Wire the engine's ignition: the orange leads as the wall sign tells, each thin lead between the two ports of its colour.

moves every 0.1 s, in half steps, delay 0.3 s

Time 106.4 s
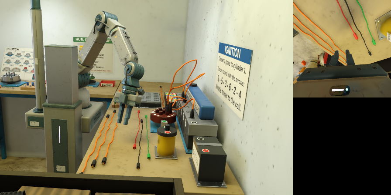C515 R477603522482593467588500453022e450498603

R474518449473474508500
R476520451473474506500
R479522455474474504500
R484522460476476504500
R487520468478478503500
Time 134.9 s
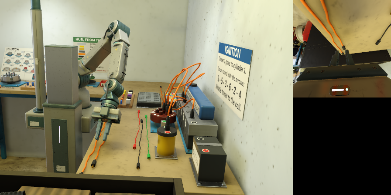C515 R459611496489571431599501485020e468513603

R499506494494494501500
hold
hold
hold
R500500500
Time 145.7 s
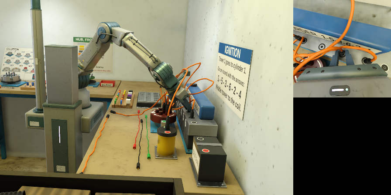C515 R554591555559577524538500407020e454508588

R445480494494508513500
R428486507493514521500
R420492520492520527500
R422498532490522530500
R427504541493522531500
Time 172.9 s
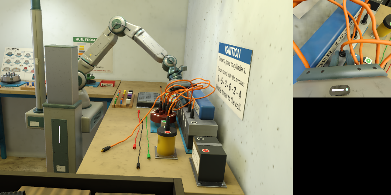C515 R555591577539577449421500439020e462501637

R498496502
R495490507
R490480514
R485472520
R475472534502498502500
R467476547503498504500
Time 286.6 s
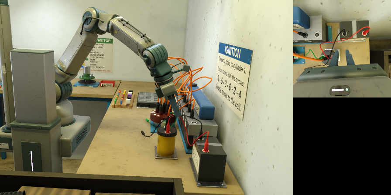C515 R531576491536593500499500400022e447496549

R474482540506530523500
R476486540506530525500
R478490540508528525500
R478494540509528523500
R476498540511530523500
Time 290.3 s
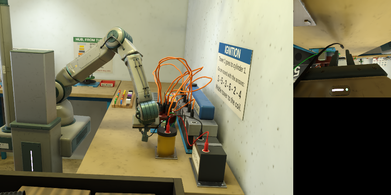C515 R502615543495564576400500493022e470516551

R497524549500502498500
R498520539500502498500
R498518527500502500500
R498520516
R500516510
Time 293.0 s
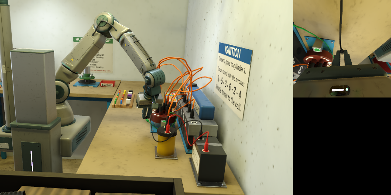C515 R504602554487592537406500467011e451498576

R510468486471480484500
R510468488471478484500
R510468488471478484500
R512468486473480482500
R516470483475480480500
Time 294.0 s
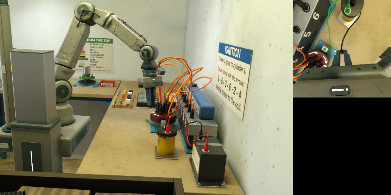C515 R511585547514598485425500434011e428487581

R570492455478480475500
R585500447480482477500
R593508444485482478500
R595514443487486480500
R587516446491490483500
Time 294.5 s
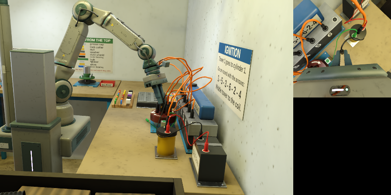C515 R526581537538588471440500420011e432489582

R574516456494492489500
R561516463495494493500
R544512473497496494500
R532510483499498496500
R517504489500498498500
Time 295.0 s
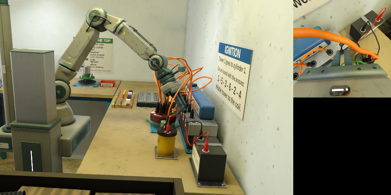C515 R547584524552579468448500415011e446495576

hold
hold
hold
hold
hold
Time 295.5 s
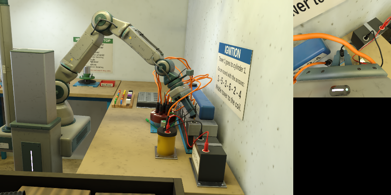C515 R554586520555577468450500413011e452498572

hold
hold
hold
hold
hold
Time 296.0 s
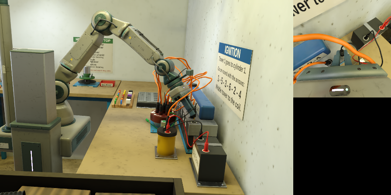C515 R554586520555577468450500413011e452498572

R500508502
R503514504
R502514502
R500512500
R498512500
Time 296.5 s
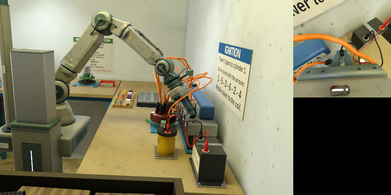C515 R554587520555577468450500413011e452499572

R500512500
R500512500
R500512500
R500510500
hold
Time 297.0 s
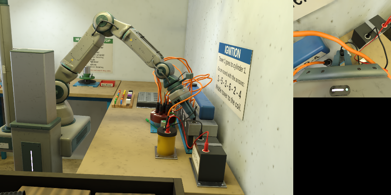C515 R554590520555577468450500413011e453499572

hold
R500514502
R500522502
R500528502
R500528500
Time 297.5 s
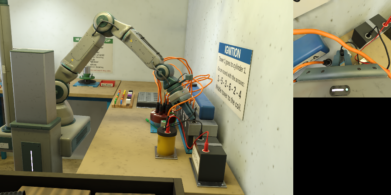C515 R554591520556576468450500413011e454500572

R500528500
hold
hold
R500512500
R500500500
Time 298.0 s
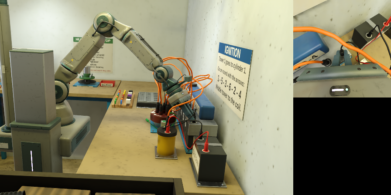C515 R554593520557575467450500413011e454500571

R500498500
hold
hold
R500498500500500500510
R500498500500500500505
hold
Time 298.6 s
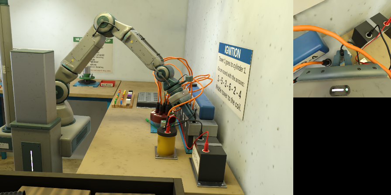C515 R554593520556577468450500413011e454500571

R500500502
hold
hold
hold
R496496503
R491488505
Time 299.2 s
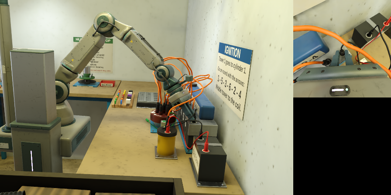C515 R554592520556577468450500413016e454500572

R485480508
R477474511
R466470517503504504500
R453466525505508505500
R434464532508514511500
R416460535508518515500
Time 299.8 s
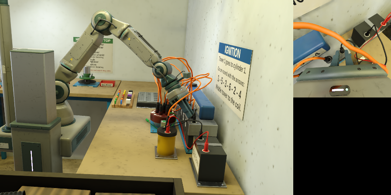C515 R550588523555577468450500413016e448496574

R408464534513522518500
R407472530515526522500
R415480525517526522500
R423488524519526521500
R431494523519528519500
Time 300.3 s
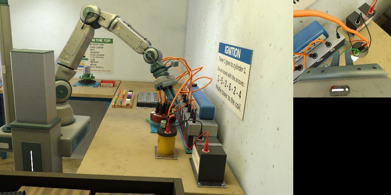C515 R530578531541585468437501422016e432489582

R438498521519528519500
R445502524521526519500
R450504528523526517500
R454506531522528515500
R461506536524526515540
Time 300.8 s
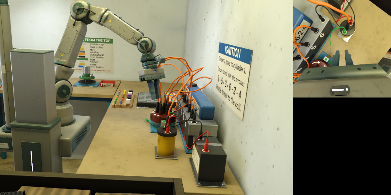C515 R511575538518596477420500440016e424486580

R468508541524526513540
R473512547524526511531
R477514552526526510500
R482514553526526508500
R488518554525526506500
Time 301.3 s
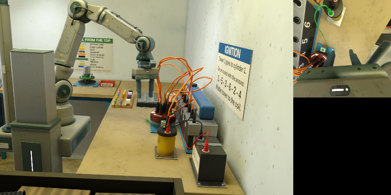C515 R501577547502600496408500461062e423486579

R489520558527526506500
R491524560527526506500
R495526559527526504500
R497530559527526502500
R496534555526526500500
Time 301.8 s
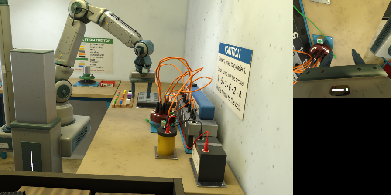C515 R496582562497598520401500485062e425486579

R496538553526526498500
R495540549526526496500
R495544545528526496500
R496548543528526496500
R498550541525526494500
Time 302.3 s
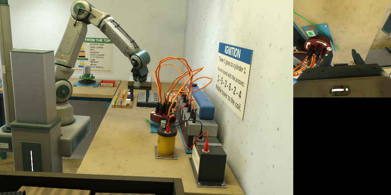C515 R495591577504590543400500509062e427487580

R500548538525526492500
R501546532525526492500
R504544528523524491500
R506536523519520491500
R507528519515518492500
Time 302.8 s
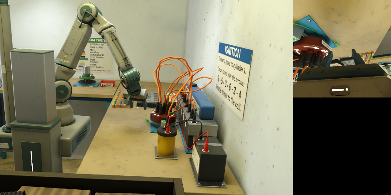C515 R494604588521577561405500533062e437491581

R506520513511514494500
R505514509508510497500
R503506506506504497500
hold
R500500500
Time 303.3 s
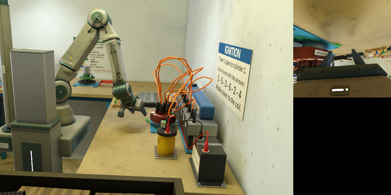C515 R496613593536566566412500548062e446497584

hold
hold
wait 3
R508504511498506498484
R516512524497512496500
R524522539495518493500
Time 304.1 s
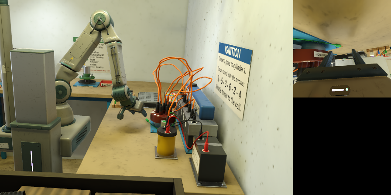C515 R496613593537564567413500548062e447497585

R531528544495522491500
R526526537495520493500
R520522527495516495500
R517520520
R517518518
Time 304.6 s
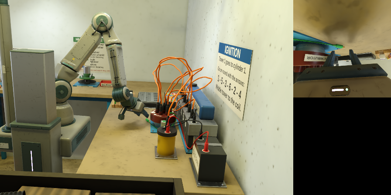C515 R502619602550564558421507561046e447501594

R514514512
R509510509e505514518
R505508507e502512514
Re503506508
R498500500
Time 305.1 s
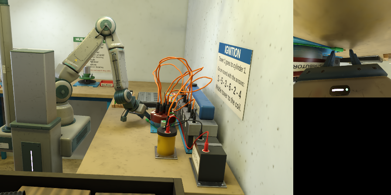C515 R506623607553564555424509564046e449505600

R493500497502496502500
R489502494503490504500
R486500490503488506494
R486502488505486505500
R486504488505482507495
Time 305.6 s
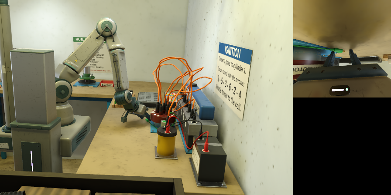C515 R505624607552564557422507562046e449506600

R488504488503482508500
R488504490503486506495
R491504491501490504500
hold
R495504497498498502500
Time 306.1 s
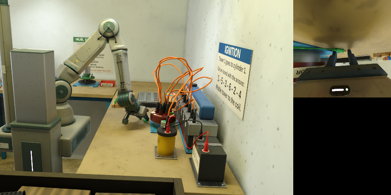C515 R502624604539564567413501550030e454507595

R497504496
hold
hold
hold
hold
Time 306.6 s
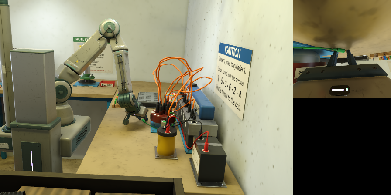C515 R502624603537564567412501547029e455507594

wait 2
R493506497500492502500
R487506494500484502500
R482508491498476502500
R480508491498470502500
R478508491498468502500
R480508491498472502500
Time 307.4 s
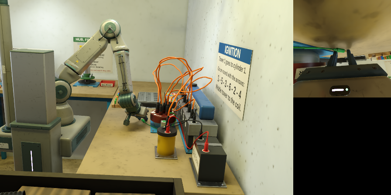C515 R500624603531564570408500540030e457508593

R483510492498480502500
R487512494498488502500
R491512497498494502500
R493512497499498504470
hold
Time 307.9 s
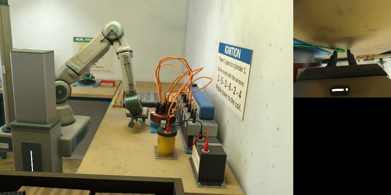C515 R497624601515564576402501518030e460510590

hold
hold
hold
hold
hold
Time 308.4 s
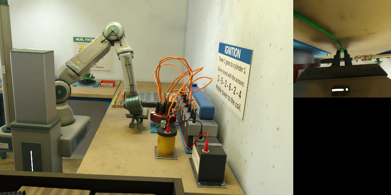C515 R496624600513563576401501516012e461511590

hold
hold
hold
hold
hold
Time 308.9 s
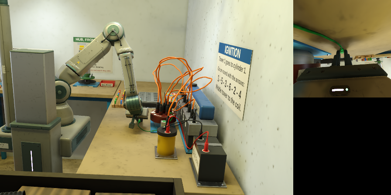C515 R496624600513563576401500516011e461511590

R498506500496498501511
R497502496
R499498494
R499496490
R499498490
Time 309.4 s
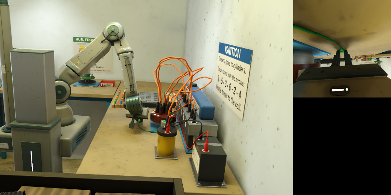C515 R496625600512564576401501516022e461511590

R499500492
R499504494
R500508498
R500508500
hold
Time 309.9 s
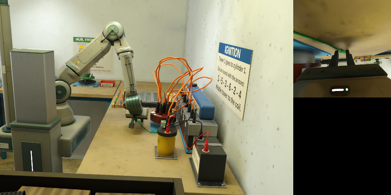C515 R496624598512565575401500515022e461510589

hold
R500504500500502500477
hold
R504504499498500500500
hold
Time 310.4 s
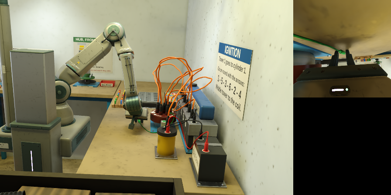C515 R495625598512564576401500516013e462511589

R502504502
hold
hold
hold
R486492500496496501500
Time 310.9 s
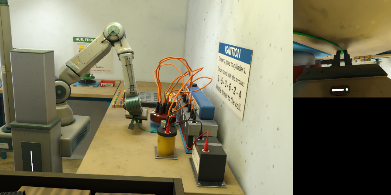C515 R495625598512564576401500515011e462511589

R469480497492490499500
R456466490486484500500
R453458485482476501500
R463460481480472501500
R473466480478470501500
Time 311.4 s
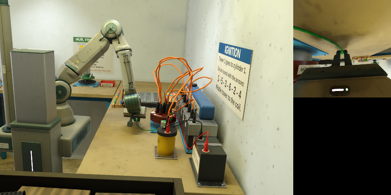C515 R490621596507568573400501509011e456505589

R483470478478470499500
R489474477477470497500
R496476474479470495500
R500478476479470495500
R502480475479470495500
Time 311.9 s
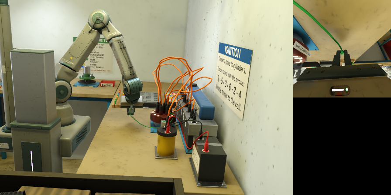C515 R483612591490582557402500482011e442496589

R503484477479470493500
R507484477478470491500e475494512
R508484474480470489500e477494511
R509484476480470489500e477494508
R511486476482470489500
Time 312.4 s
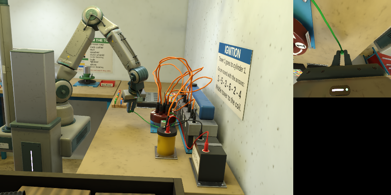C515 R484606584482592536410500456011e435493590

R513486476482470487500
R510486474482470487500
R510486474483470484500
R512486474485470484500
R514486474485470484500
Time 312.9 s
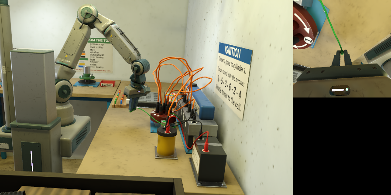C515 R487602578486598515426500432011e428491591

R515486476485470482500
R515488476487470482500
R515488476489470481500
R517488475489472481500
R517488477491472479500
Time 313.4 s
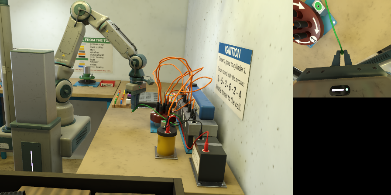C515 R490598571500600500448500414011e421487587

R517488479493470479500
R519488479493470479500
R523490480492470477500
R524492482495470479500
R526494484497470478500
